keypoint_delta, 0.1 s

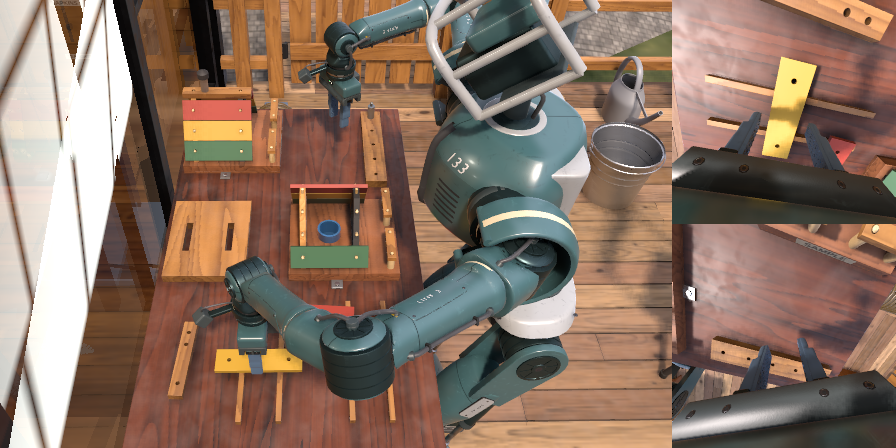R 24 991 1304, 0 100 0, -52 0 85, 38. L -123 1047 679, 0 100 1, -2 -1 100, 62. Base. Camera 1098, 1 72 69, 100 -2 0

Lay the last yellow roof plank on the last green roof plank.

R500500500 L500505501500500498500499498
